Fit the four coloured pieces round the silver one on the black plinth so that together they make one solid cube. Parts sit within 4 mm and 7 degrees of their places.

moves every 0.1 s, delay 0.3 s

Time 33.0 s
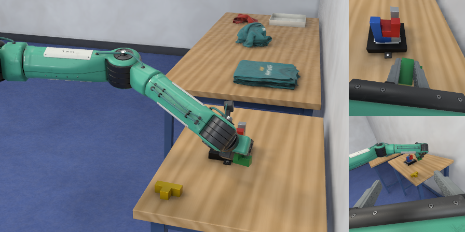C524 R411595435569514571571508430110e324664384 L551651552537559572589500454025e465599575

L490485566500492500500
L490495567500491500500
L490509562501492500500
L491521552501494500500e493508526
L494530532500496500500
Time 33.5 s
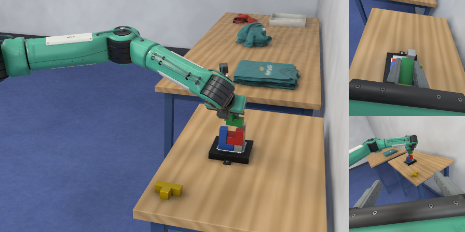C524 R411595435569514571571508430110e324664384 L547639584527559576594500467025e462591601

L497531512
L499526501
L499517499
L498507500
L498501500
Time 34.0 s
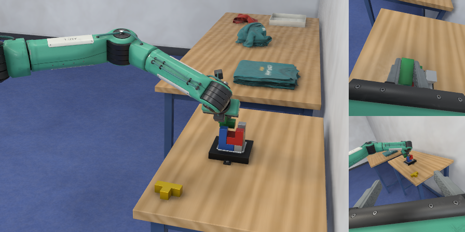C524 R412595435569514571571508430110e325664383 L545653598521559578596500473025e460597608

hold
hold
hold
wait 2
L499498499
hold
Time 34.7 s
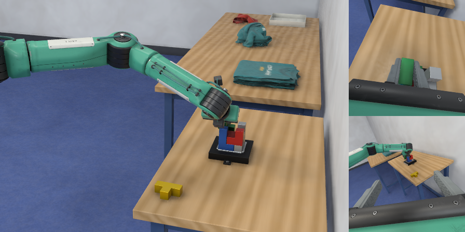C524 R412595435569514571571508430110e325664383 L545656598522559578596500473025e460599608

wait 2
L499499499
L500500498
L501501498
L502502498
L502501497
L502501497
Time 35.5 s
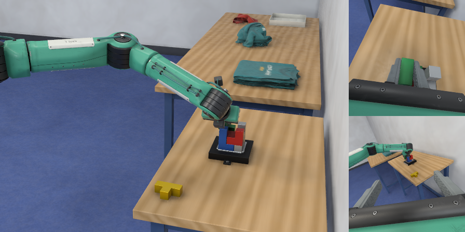C524 R412595435569514571571508430110e325664383 L546656598522559578596500473025e461599607

L501501498501500500500
L500501499
L499501500
hold
hold
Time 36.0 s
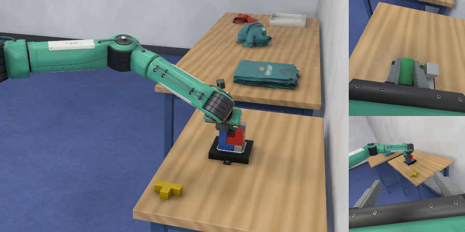C524 R412595435569514571571508430110e325664383 L547658596521559578596501473025e461600604

L499500501500500500510
hold
L499499500
hold
L498494498
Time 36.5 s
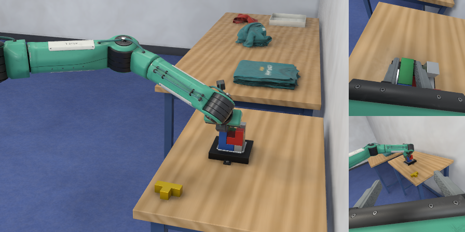C524 R411595435569514571571508430110e325664383 L547658596521559578596500473035e461601604

L497487495
L494479488499500500500
L489474478496500501500
L481479466491500502500e500486498
L471492455485500504500
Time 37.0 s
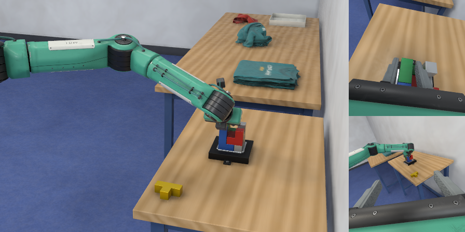C524 R412595435569514571571508430110e325664383 L546654594521559578596500473035e461598604

L464504447481501505540
L461511445478501506540
L460513445477501507540e498507506
L460514445477501507527e498508505
L460515444477501507500e499511503
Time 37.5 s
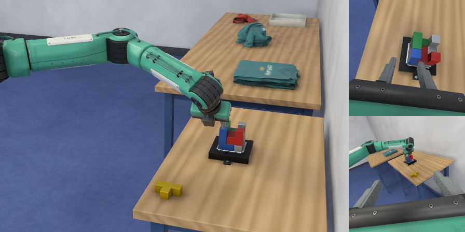C524 R411595435569514571571508430110e325664383 L531651570518579558596499472066e460596607

L460517444477501508500e500517500
L461516445477501508500e500516500
L462517448478501507500
L468515456481501506500
L475513467486501505500
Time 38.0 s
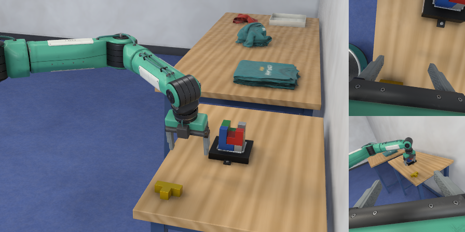C524 R411595435569514571571508430110e324664384 L510659540507597521595500469093e460602609

L484508479491500503500
hold
L498500498
hold
hold
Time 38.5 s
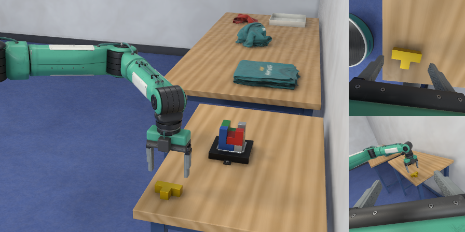C524 R412595435569514571571508430110e324664384 L500664525501600500595500469093e459608609

hold
hold
L499500501
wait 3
L499508501
L500518502
L500527502
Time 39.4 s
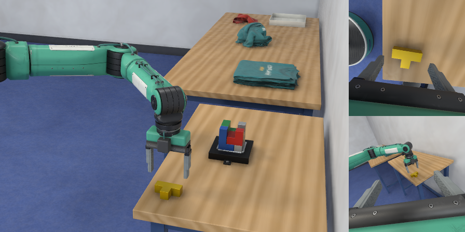C524 R411595435569514571571508430110e324664384 L499664525500600500595500469093e459608609

L500529501499500500500e500510497
L499524501
L499515501
L499507500
L499502500
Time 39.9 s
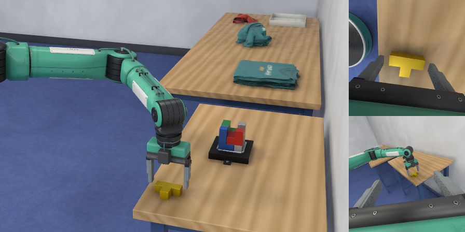C524 R412595435569514571571508430110e324664384 L500676526500600500595500469093e459613609

hold
hold
L499498501500500500460
L499498501501499500460
L499498500501499500460
L499498500500500500490
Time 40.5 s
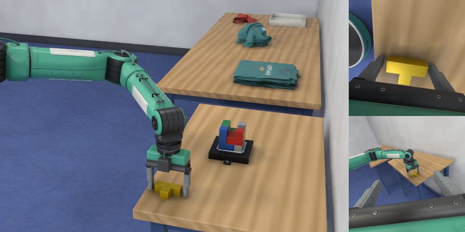C524 R411595435569514571571508430110e324664384 L500679526500600499595500469093e459614609

L499491500500500500490
L501480502500499500490
L506467508500494500500
L512457517500488500500
L522455528499480500500
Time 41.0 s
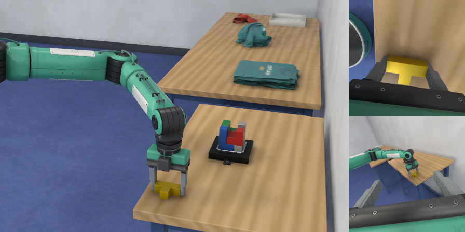C524 R412595435569514571571508430110e324664384 L500677526500600500595500470075e459612609

L529458536499474500500e497480512
L532466540500470500500
L533472541501469500500
L533481542501469500500
L534487542500469500500
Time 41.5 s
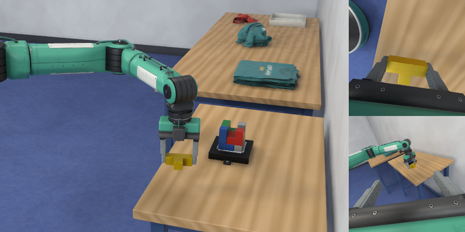C524 R411595435569514571571508430110e325664383 L511656539500600499600500502075e457603615

L533493541500469499500
L533496541500469499500e501497498
L533497542501469499500e503495494
L532498541501469499500e505496490
L531499539501470499500e507498485
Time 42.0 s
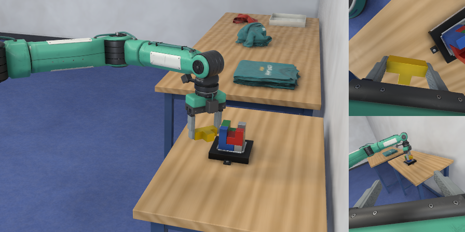C524 R412595435569514571571508430110e324664383 L529649561499600500582501557075e456601617

L530500537500472499500e509498480
L525500531500477499500
L518502523501483499500
L511504514501489499500
L505506507500494499500
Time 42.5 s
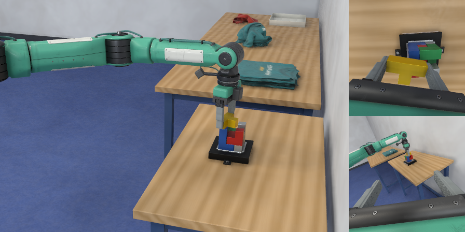C524 R412595435569514571571508430110e324664384 L546649582499600499541501591075e459599611

L501504503
hold
hold
hold
hold
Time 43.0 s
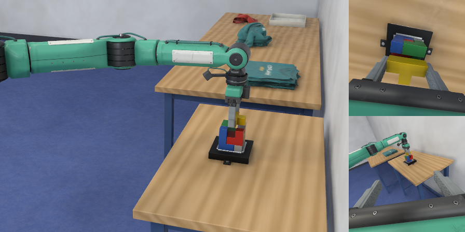C524 R412595435569514571571508430110e324664384 L551652587500600500527500596075e460600608

hold
L498498498
hold
hold
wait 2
L498500500
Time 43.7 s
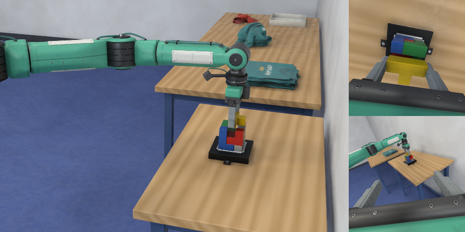C524 R412595435569514571571508430110e324664384 L551652587500600500527500596075e460600608

L498501500501500500500
L497501500
L497500499
L498499500
hold
hold
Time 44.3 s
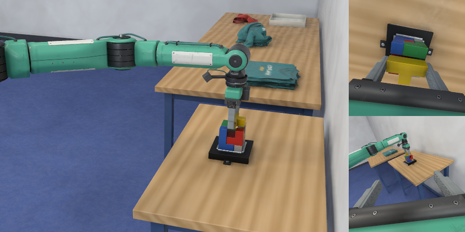C524 R412595435569514571571508430110e324664384 L551653587500600501527499596075e460601608

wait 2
L498498500499500500500
L498499500
L498501500
L499502500
L499502500
L498502500
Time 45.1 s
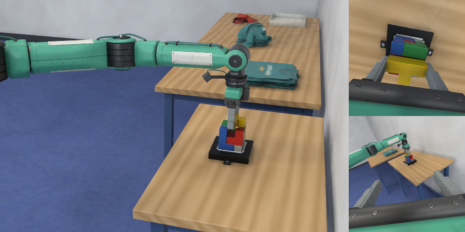C524 R412595435569514571571508430110e324664384 L551653587500600500527500596075e460601608

L498503500
L499503500
L499503500
L498503500
L498503500
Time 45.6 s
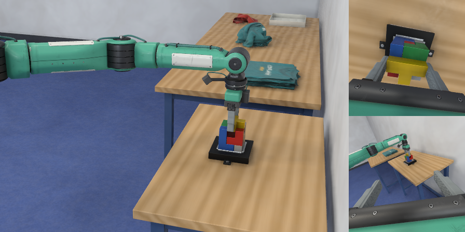C524 R412595435569514571571508430110e324664384 L551656587500600500527500596075e460602608

L498504500
L498504500
L498503500
L499502500
L499501500
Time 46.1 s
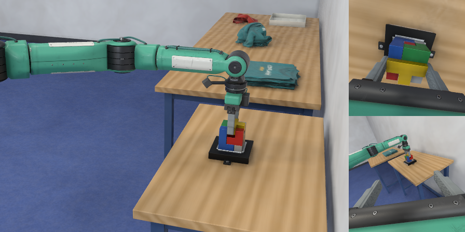C524 R412595435569514571571508430110e324664384 L551658587500600500527500596075e460604608

L498500500
L498499500
hold
hold
L499499500500500500510
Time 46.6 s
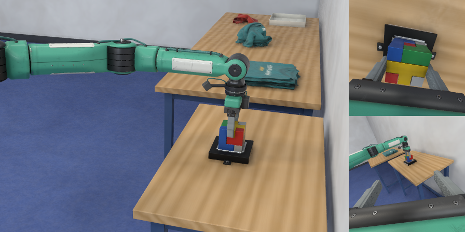C524 R412595435569514571571508430110e324664384 L551660587500600500527500596075e460604608

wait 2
L498499500
L498498500
L498492500
L498483500
L498474500
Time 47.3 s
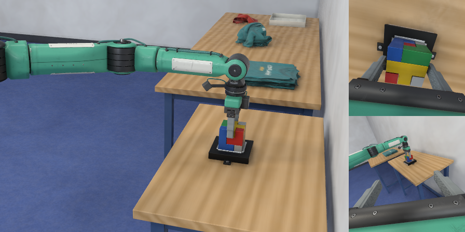C524 R412595435569514571571508430110e324664384 L551660587500600500527500596085e460604608

L498466500500500500525
L499458500
L499454500e502476490
L498453499
L498456500501499500500
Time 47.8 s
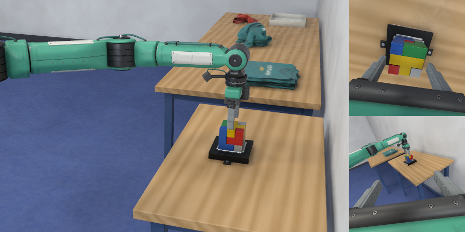C524 R412595435569514571571508430110e324664384 L551648587500600500527500596104e460598607

L498465500
L499476500
L499487500
hold
hold
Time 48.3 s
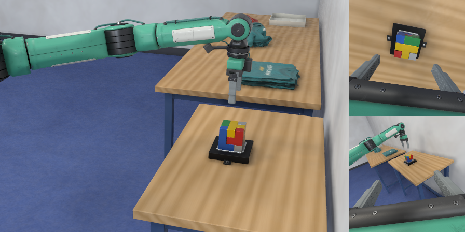C524 R411595435569514571571508430110e324664384 L551627587500600500526500597110e461588603

hold
hold
hold
L498499501
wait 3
L498499500
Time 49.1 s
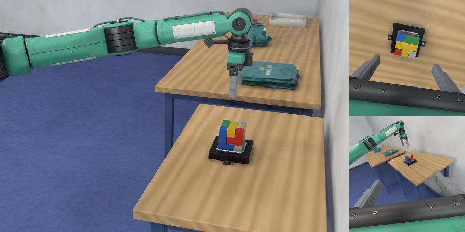C524 R412595435569514571571508430110e324664384 L551625587500600500526500597110e461587603

hold
hold
hold
hold
hold
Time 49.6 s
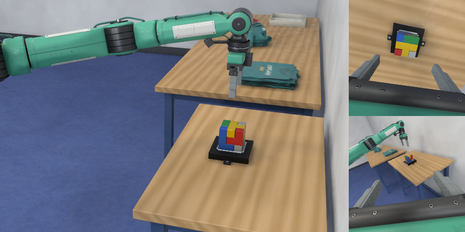C524 R412595435569514571571508430110e324664384 L551625587500600500526500597110e461588603

hold
hold
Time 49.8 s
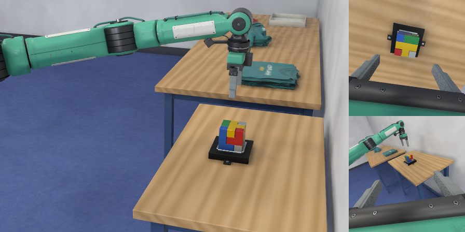C524 R412595435569514571571508430110e324664384 L551625587500600500526500597110e461588603

L498499500
done
